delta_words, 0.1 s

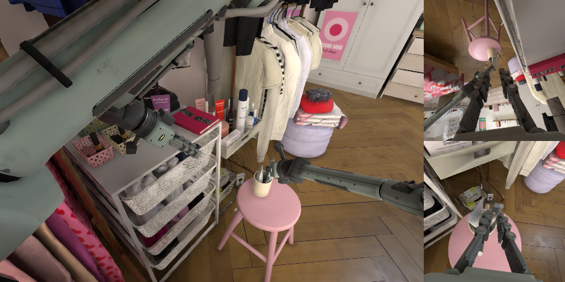R 240 596 580, -3 71 71, 100 1 3, 12. L -56 376 443, 57 75 33, -51 0 86, 24. Head 26 38. Camera 1152, 0 62 79, 100 0 0

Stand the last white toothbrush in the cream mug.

R down 2 tipaway 0 close 6 L right 0 E500500
